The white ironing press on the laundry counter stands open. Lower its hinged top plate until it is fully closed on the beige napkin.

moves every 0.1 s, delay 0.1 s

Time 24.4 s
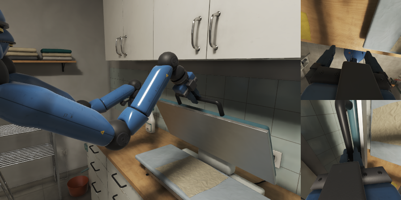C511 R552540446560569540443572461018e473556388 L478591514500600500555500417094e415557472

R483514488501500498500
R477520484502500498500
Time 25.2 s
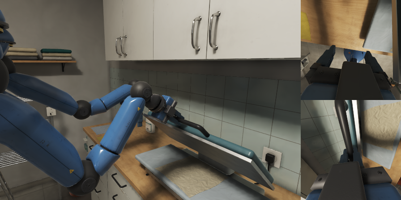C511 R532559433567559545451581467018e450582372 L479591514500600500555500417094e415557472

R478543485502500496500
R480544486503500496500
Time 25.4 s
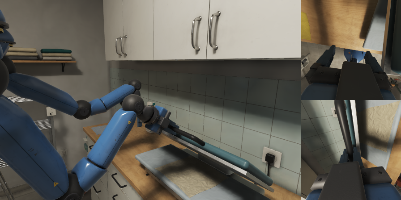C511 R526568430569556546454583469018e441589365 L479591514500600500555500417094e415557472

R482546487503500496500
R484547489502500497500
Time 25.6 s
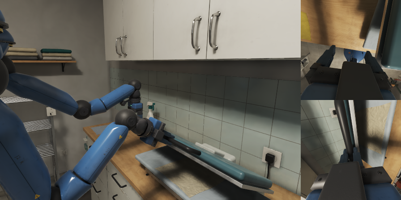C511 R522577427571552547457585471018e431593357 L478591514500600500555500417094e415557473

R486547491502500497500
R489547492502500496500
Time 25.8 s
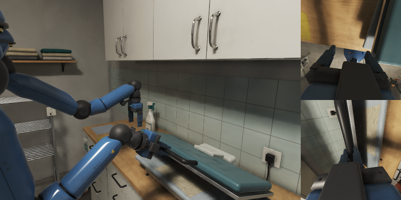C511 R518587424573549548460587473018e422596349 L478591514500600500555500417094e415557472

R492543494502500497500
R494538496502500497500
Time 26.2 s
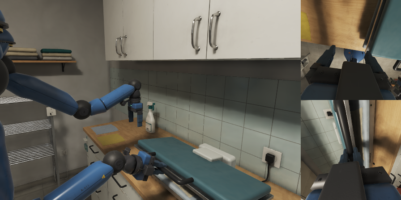C511 R514606422576542550465591477018e411596340 L478591514500600500555500417094e415557472

R498517499500500499500
R499512499
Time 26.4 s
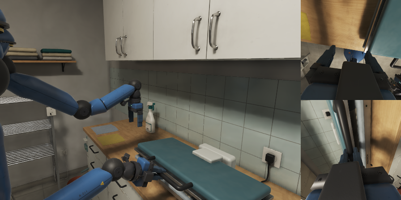C511 R514612421576540551467592478018e410596338 L479591515500600500555500417094e415557472

R499509499500500500500
R499507500
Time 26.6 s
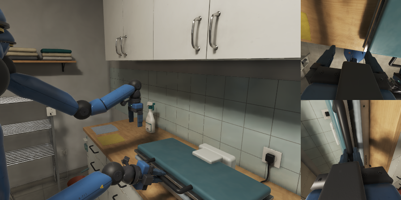C511 R514615421577539551468592478018e409596338 L479591514500600500555500417094e415557472

R500506500500500500500
R500505500
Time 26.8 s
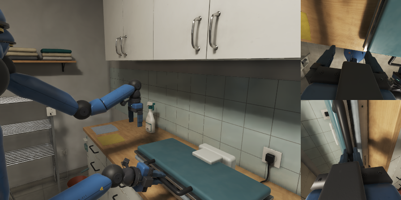C511 R514617421577538551468592479018e409596338 L479591514500600500555500417094e415557472

R500505500
R500505500500500500500
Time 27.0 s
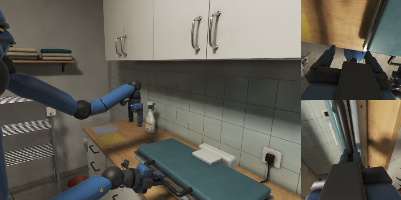C511 R514618421577538552469593479018e409596337 L479591514500600500555500417094e415557472

R500505500
R500505500
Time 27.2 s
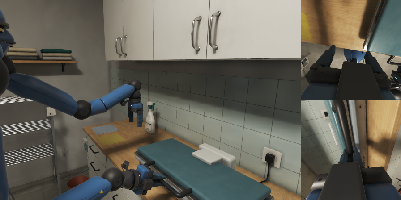C511 R514619421577537552469593479018e409596337 L479591514500600500555500417094e415557472

R500505500
R500506500500500500500
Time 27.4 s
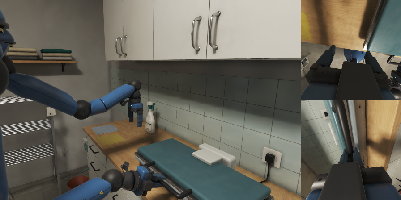C511 R514620421577537552470593480018e409596337 L478591514500600500555500417094e415557472

R500507500
hold
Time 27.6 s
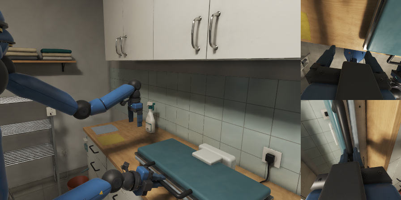C511 R514620421578536552470593480018e409596337 L478590514500600500555500417094e415557472

hold
R500505499499500501540
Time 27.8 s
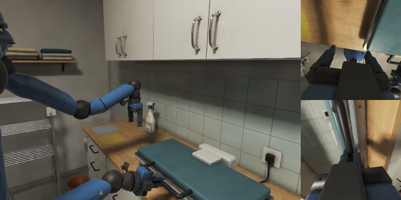C511 R514620421578536552470593480018e409596337 L478590514500600500555500417094e415557472

R500503499499500502540
R499503499499500501540
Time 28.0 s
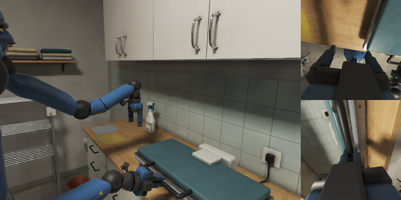C511 R514620421578536552470593480018e409596337 L478591514500600500555500417094e415557472

R498502499499500501540
R495502496499500501540
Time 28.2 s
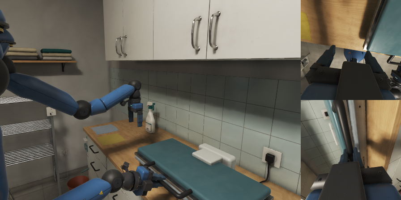C511 R513620421577536552470593480022e408596337 L478591515500600500556500417094e415557473

R491498494500500500531 L500499500
R484497490
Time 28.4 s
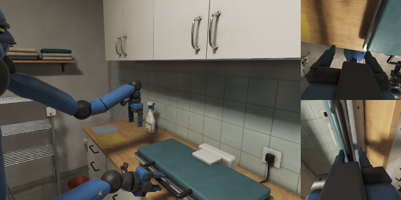C511 R512620420577537552469593479051e408596337 L479591515500600500555500417094e415557472

R478495486
R474489482
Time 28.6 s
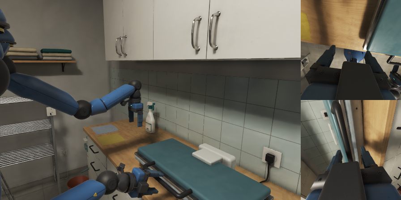C511 R508620418577537552469593479060e405596334 L479591515500600500555500417094e416557473

R472483480
R473476482
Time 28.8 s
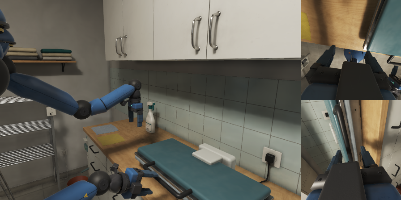C511 R502617413577537552469593479060e400595329 L479591515500600500555500417094e415557473

R476473484
R482474488
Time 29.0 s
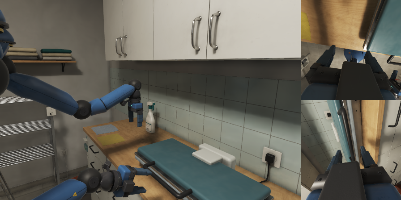C511 R498613410577537552469593479060e395593324 L479591515500600500555500417094e415557473

R487477491
R492484495 L500500500
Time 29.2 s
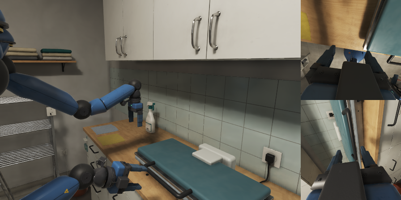C511 R493606407577537552469593479060e392592320 L479591515500600500555500417094e415557473

R496491498
R499496499
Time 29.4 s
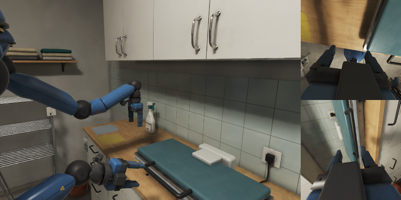C511 R491603406577537552469593479060e391591318 L479591515500600500555500417094e415557473

hold
hold
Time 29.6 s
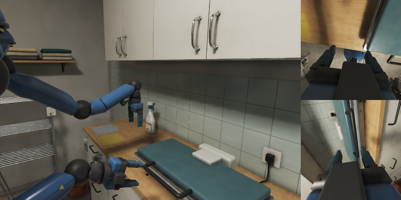C511 R491602406577537552469593479060e391591318 L479591515500600500555500417094e415557473

hold
hold
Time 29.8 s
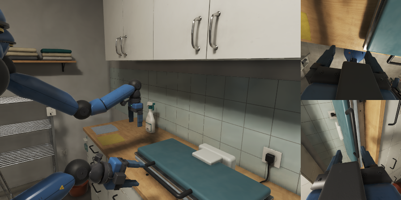C511 R491602406577537552469593479060e391591318 L479591515500600500555500417094e415557473

hold
hold
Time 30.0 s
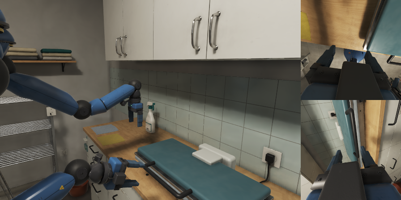C511 R491602406577537552469593479060e391591318 L479591515500600500555500417094e415557473

hold
hold
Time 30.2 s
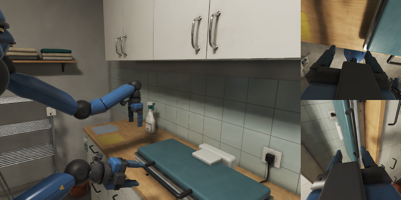C511 R491602406577537552469593479060e391591318 L479591515500600500555500417094e415557473

hold
hold
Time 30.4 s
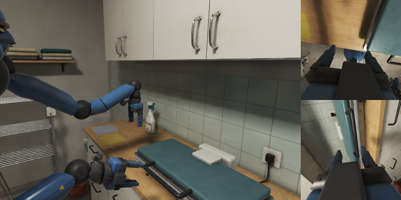C511 R491602406577537552469593479060e391591318 L479591515500600500555500417094e415557473

hold
hold
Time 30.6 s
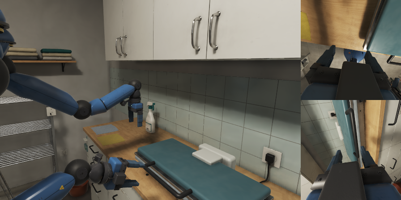C511 R491602406577537552469593479060e391591318 L479591515500600500555500417094e415557473

hold
hold
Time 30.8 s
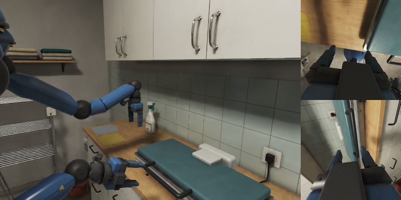C511 R491602406577537552469593479060e391591318 L479591515500600500555500417094e415557473

hold
hold
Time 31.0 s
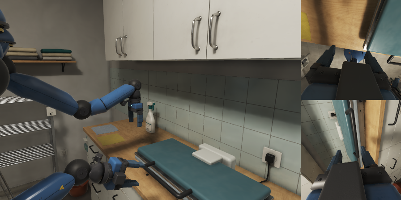C511 R491602406577537552469593479060e391591318 L479591515500600500555500417094e415557473

done
